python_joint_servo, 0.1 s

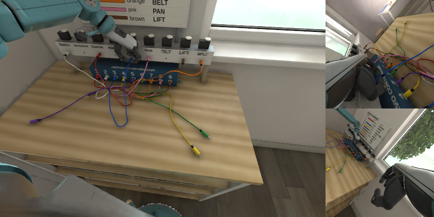R joints 82 96 -45 126 116 -55 -5, 433 -303 255, 16 23 -96, 76 59 27, 10, tips 17 29 106, 18 65 107, 6 44 74. L joints 115 56 -109 71 133 -64 -73, 595 339 110, 9 2 -100, -26 96 -1, 0, tips 18 -36 106, 20 -56 108, 6 -45 63. Torso joints 202. Base. Camera 183 28 446, 56 23 -79, 38 -92 0
right.servo_j([1.426, 1.678, -0.790, 2.198, 2.017, -0.968, -0.096])
right.gripper.move(0.010)
right.move_thumb(0.017, 0.029, 0.106)
right.move_index(0.018, 0.065, 0.107)
right.move_middle(0.006, 0.044, 0.074)
left.servo_j([2.010, 0.983, -1.901, 1.241, 2.318, -1.122, -1.270])
left.gripper.move(0.000)
left.move_thumb(0.018, -0.036, 0.106)
left.move_index(0.020, -0.056, 0.108)
left.move_middle(0.006, -0.045, 0.063)
torso.move(0.202)
base.move(0.000, 0.000, 0.000)

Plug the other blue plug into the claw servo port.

right.gripper.move(0.011)
right.move_middle(0.006, 0.044, 0.073)
left.servo_j([2.001, 0.977, -1.896, 1.222, 2.321, -1.128, -1.282])
left.move_thumb(0.020, -0.047, 0.100)
left.move_index(0.021, -0.045, 0.100)
